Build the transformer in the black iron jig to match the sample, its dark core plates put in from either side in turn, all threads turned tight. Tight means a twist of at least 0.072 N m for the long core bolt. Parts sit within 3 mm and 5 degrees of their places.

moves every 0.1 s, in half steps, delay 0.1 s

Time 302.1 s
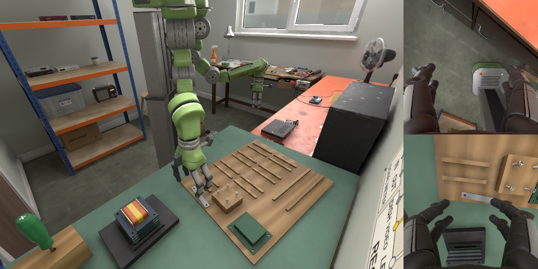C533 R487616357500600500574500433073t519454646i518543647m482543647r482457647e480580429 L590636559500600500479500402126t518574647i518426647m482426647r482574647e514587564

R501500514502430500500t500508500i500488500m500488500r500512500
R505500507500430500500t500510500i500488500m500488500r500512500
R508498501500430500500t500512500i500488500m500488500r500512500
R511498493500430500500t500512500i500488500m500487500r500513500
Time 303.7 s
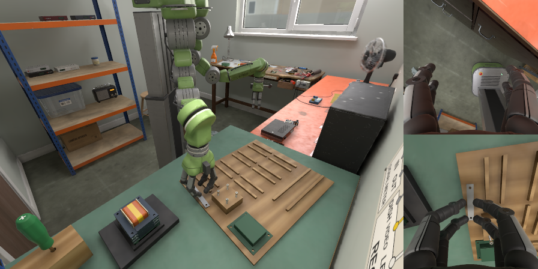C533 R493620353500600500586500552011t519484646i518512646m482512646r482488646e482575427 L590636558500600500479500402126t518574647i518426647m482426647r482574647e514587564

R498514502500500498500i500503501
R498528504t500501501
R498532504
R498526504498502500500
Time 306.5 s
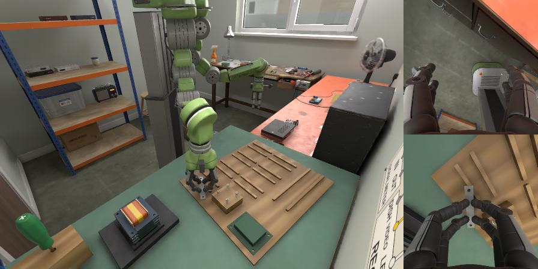C533 R495621358501600499600499502001t519491645i518508645m482509645r482489645e482580431 L590636558500600500479500402126t518574647i518426647m482426647r482574647e514587564

R507498517500548500500
R507500517500550500500
R505500516500550500500e501500514 Le500502500
R505498516500548498500e501500512
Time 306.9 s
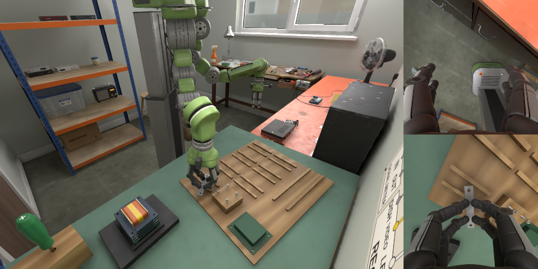C533 R497621361500600500594500465001t519491645i518508645m482509645r482489645e483582433 L590636558500600500479500402126t518574647i518426647m482426647r482574647e514587564

R506498519500548498500e501502512
R507500517500550500500e501502512
R505502516500546500500e501496514 Le500500500
R505506514500540500500e499502512
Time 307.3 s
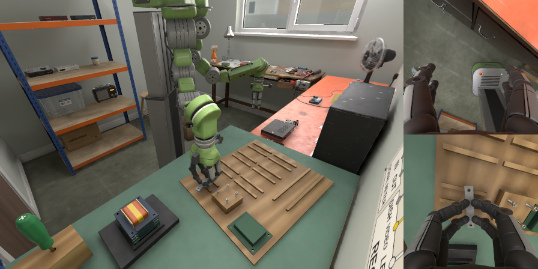C533 R498621364501600500575499434001t519491645i518508645m482509645r482489645e483582436 L590636559500600500479500402126t518574647i518426647m482426647r482574647e514587564

R503516510500526500500e499510508
R500524504
R498516502
hold
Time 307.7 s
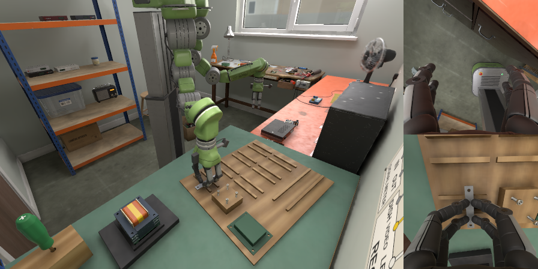C533 R499625366500600500560500420001t519491645i518508645m482509645r482489645e482584439 L590636559500600500479500402126t518574647i518426647m482426647r482574647e514588564

hold
R498490502500500500500t500501500i500496499m500497499
R498476502t500498501i500501500m500501500r500502500
R500468500t500495501i500505501m500504501r500498501
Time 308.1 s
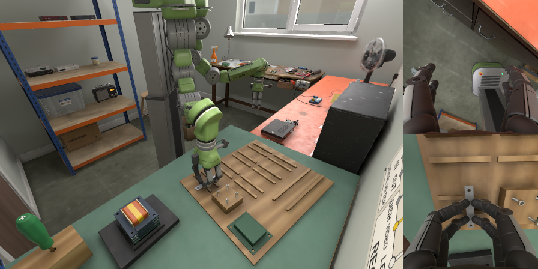C533 R499624366500600500560499420001t519491645i518508645m482509645r482489645e482584439 L590636559500600500479500402126t518574647i518426647m482426647r482574647e514588564

R498470502t500495501i500506501m500505501r500496501
R498482504
Ri500503501
hold
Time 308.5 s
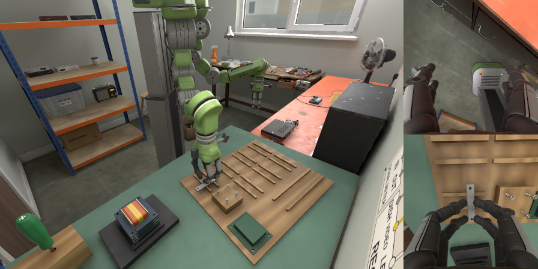C533 R499619366501600499560499420011t519486646i518514646m482513646r482486646e483581438 L590636559500600500479500402126t518574647i518426647m482426647r482574647e514588563

hold
hold
R500478500500494500500t500496500i500503500m500504500r500497500
R500460500500484500500t500491500i500509500m500510500r500491500
R500468500500466500500t500486500i500514500m500514500r500486500
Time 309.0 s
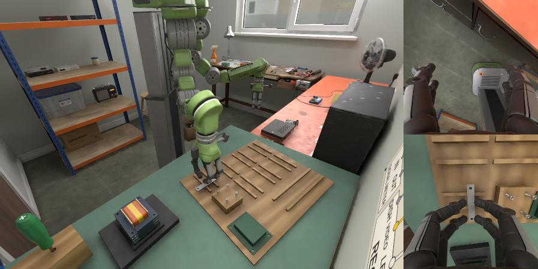C533 R499616366501600500563499422016t519484646i518516647m482516646r482484646e483578437 L590636558500600500479500402126t518574647i518426647m482426647r482574647e514588564

R502486498500448500500t500484500i500517500m500517500r500483500
R502496496500436500500t500483500i500518500m500518500r500482500
R502498496500432500500t500483500i500518500m500519500r500482500
R502498496500432500500t500482500i500519500m500519500r500482500
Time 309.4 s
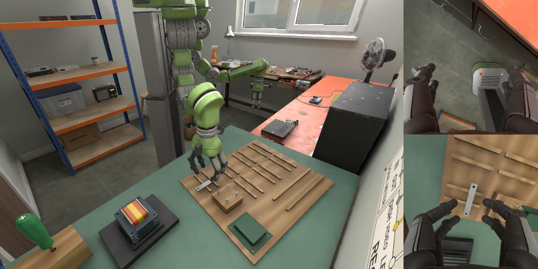C533 R500613365501600500585499447051t519466646i518533647m482533646r482467647e483575437 L590636559500600500479500402126t518574647i518426647m482426647r482574647e514588564

R502498496500434500500t500482500i500519500m500518500r500481500
R502498496500434500500t500485500i500516500m500515500r500484500
R502498496500432500500
R502498496500432500500m500505500
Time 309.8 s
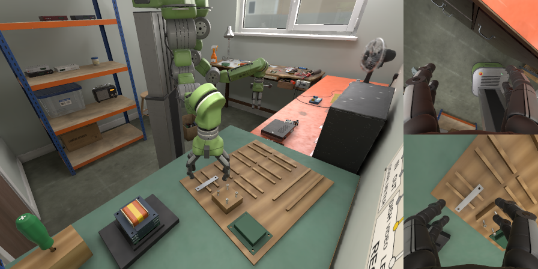C533 R501613364500600501600500495096t519444647i518556647m482555647r482445647e483572436 L590636558500600500479500402126t518574647i518426647m482426647r482574647e514588564

R504498498500432500500
R502502498500436500500
R502510498500444500500
R500524498498462500500
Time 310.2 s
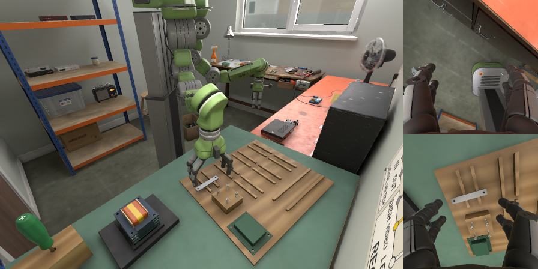C533 R502614363500600501590500544104t519440646i518560647m482560647r482440647e484570435 L590636558500600500479500402126t518574647i518426647m482426647r482574647e514588564

R500534500498482500500
R498524502
R498508502
hold
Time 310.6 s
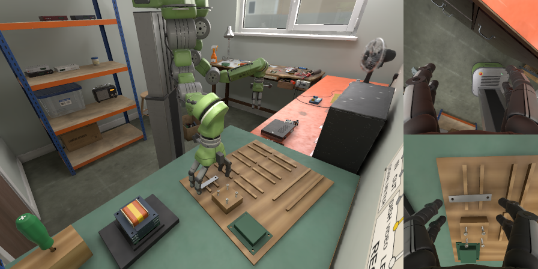C533 R502619363500600501580500560104t519440646i518560647m482560647r482440647e484572436 L590636558500600500479500402126t518574647i518426647m482426647r482574647e514588563

R498498502500500500500
hold
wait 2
R500502504
R500518504498498498500
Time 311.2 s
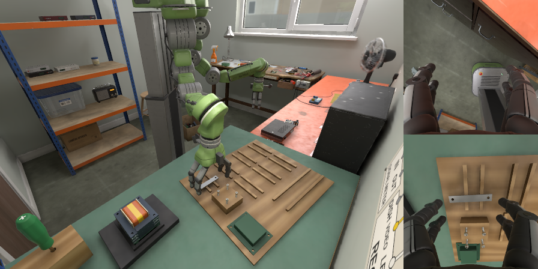C533 R502619363500600501580500560104t519440646i518560647m482560647r482440647e484572436 L590636558500600500479500402126t518574647i518426647m482426647r482574647e514588563

R498532504498496498500
R498534504
R498524502500498500500
R498512502
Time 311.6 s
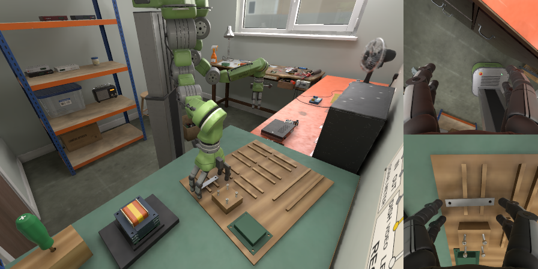C533 R502625363500600500579500561104t519440646i518560647m482560647r482440647e483575437 L590636559500600500479500402126t518574647i518426647m482426647r482574647e514588564

hold
hold
hold
Rt500509500i500496500m500495500r500504500
Ri500491500
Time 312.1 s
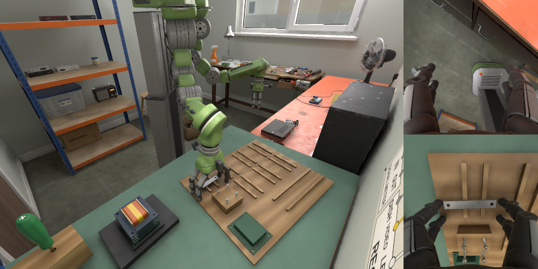C533 R502627363500600500579500562104t519440646i518560647m482560647r482440647e483576437 L590636559500600500479500402126t518574647i518426647m482426647r482574647e514588563

Rt500506500i500496500m500495500r500504500
Rt500497500i500501500m500495500r500504500
Rt500496500r500504500
Rt500498500i500499500m500499500r500501500
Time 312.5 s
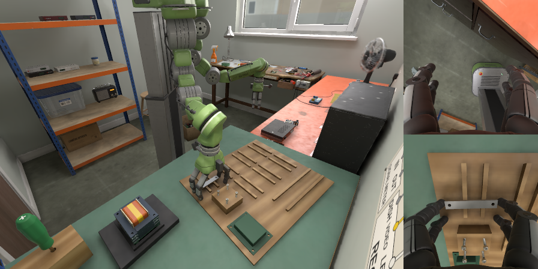C533 R502627363500600500579500562097t519444647i518557647m482553647r482446647e483576437 L590636558500600500479500402126t518574647i518426647m482426647r482574647e514588564

Rt500504500i500492500m500494500r500506500
Rt500508500i500488500m500490500r500509500
Rr500509500
Rt500508500i500489500m500493500r500507500
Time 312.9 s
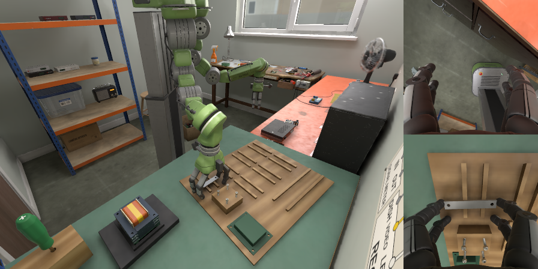C533 R502627363500600500579500562092t519446646i518554647m482546647r482453647e483576437 L590636558500600500479500402126t518574647i518426647m482426647r482574647e514588564

hold
Rt500506500i500492500m500501500r500499500
R500484502t500505500i500494500m500503500r500497500
R500460502t500504500i500495500m500504500r500495500
